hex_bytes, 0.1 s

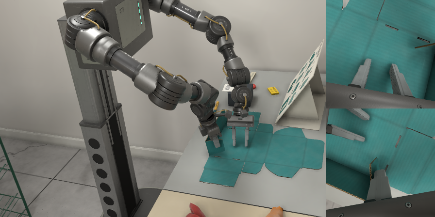R 106 969 1354, 22 97 9, 23 4 -97, 0. L 210 1013 1405, -12 88 -46, -97 0 25, 39. Base. Camera 1031, -6 49 87, 99 12 0

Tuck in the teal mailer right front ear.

7F57848287EB7EE7F4FFF800800800800800800A35800800800
